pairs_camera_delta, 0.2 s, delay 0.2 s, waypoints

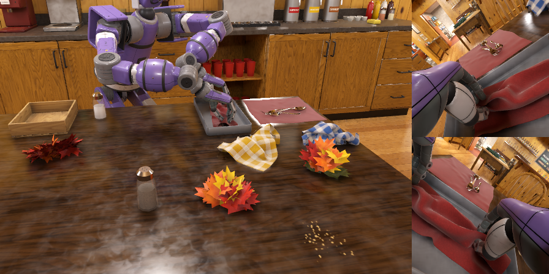R 69 -71 1233, 17 87 46, 97 -24 9, 2, tips 16 43 120, 21 58 124, 4 61 124, -12 61 122. L 58 -150 1383, 18 87 46, -97 24 -8, 14, tips 16 -34 123, 21 -63 125, 4 -64 124, -12 -62 121. Base. Camera 1258, 0 -90 -44

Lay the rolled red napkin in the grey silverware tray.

R: position x=+3 y=+0 z=+0 rotation rx=+0.0 ry=+0.4 rz=+0.3 grip=-2 thumb thumb_x=+0 thumb_y=+5 thumb_z=-1 index index_x=+0 index_y=-3 index_z=-1 middle middle_x=+0 middle_y=-3 middle_z=-1 ring ring_x=+0 ring_y=-4 ring_z=+0 | L: position x=+3 y=+0 z=+1 rotation rx=-0.1 ry=-0.3 rz=+0.6 grip=-14 thumb thumb_x=+1 thumb_y=-11 thumb_z=-2 index index_x=+0 index_y=+8 index_z=-2 middle middle_x=+0 middle_y=+6 middle_z=+0 ring ring_x=+0 ring_y=+4 ring_z=+0 | base forward=+0 left=+0 turn_left=+0.0
